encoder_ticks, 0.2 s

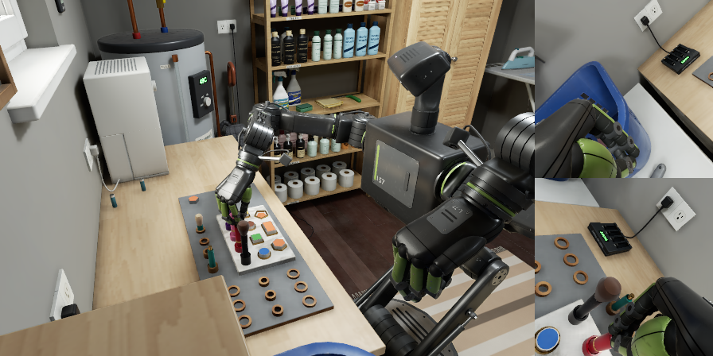R joints 99 34 -83 100 73 -72 43, 558 -66 122, 2 0 -100, 90 43 1, 0, tips 15 39 125, 24 50 126, 6 50 124, -10 40 66, -21 39 59. L joints 131 69 -87 84 96 -95 7, 476 420 305, 1 1 -100, -98 19 0, 0, tips 15 -41 123, 24 -49 125, 6 -50 125, -10 -41 61, -22 -40 55. Torso joints 338. Camera 786 659 674, -34 -80 -49, -91 41 -3
3178,2440,1109,3185,2882,1226,2538,0,15,39,125,24,50,126,6,50,124,-10,40,66,-21,39,59,3543,2834,1059,3007,3145,971,2122,0,15,-41,123,24,-49,125,6,-50,125,-10,-41,61,-22,-40,55,338

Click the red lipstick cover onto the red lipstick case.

3157,2442,1099,3186,2866,1240,2541,0,16,46,122,23,47,124,6,51,123,-10,40,64,-21,39,57,3540,2830,1058,3001,3144,973,2119,0,16,-44,123,23,-49,124,6,-49,124,-10,-41,61,-21,-40,55,338
